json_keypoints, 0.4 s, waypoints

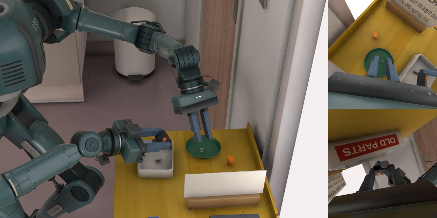R 528 -3 67, 58 76 -30, -76 63 13, 41. L 617 70 55, 41 -31 -86, -59 -80 0, 21. Base. Camera 954 -911 920, -33 73 -60, 91 42 1
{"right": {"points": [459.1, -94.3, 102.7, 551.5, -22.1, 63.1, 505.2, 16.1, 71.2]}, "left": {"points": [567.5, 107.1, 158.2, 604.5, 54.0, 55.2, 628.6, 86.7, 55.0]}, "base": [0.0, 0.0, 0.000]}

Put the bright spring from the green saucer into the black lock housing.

{"right": {"points": [459.1, -94.2, 102.7, 547.8, -19.0, 63.8, 508.8, 13.3, 70.6]}, "left": {"points": [565.4, 107.1, 155.7, 601.8, 54.0, 52.5, 626.0, 86.6, 52.2]}, "base": [0.0, -0.1, 0.000]}
